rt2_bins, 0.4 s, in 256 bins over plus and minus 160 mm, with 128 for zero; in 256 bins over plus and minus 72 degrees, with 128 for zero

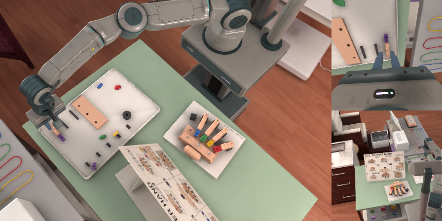R 775 -171 918, 11 1 -99, 99 1 11, 21. Base. Camera 797 329 1904, -33 -24 -91, -71 70 7

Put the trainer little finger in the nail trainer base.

0 130 126 118 128 128 128 206 128 128 128
